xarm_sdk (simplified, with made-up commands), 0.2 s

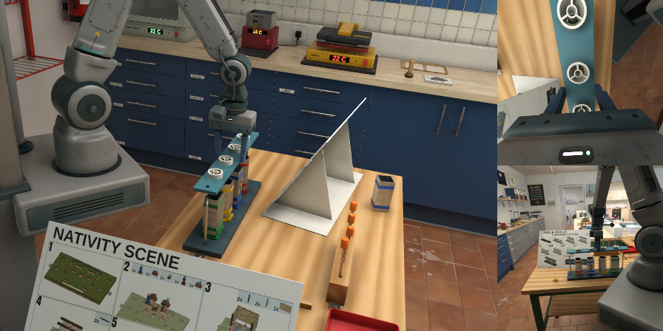R 379 -159 188, 1 0 -100, -64 77 -1, 56. Base. Camera -248 -1070 714, 54 71 -45, 82 -57 8
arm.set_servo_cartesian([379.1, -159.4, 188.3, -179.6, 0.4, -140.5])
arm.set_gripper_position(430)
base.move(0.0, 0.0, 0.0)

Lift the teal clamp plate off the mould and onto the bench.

arm.set_servo_cartesian([368.8, -181.6, 195.5, -179.6, 0.5, -140.5])
arm.set_gripper_position(349)
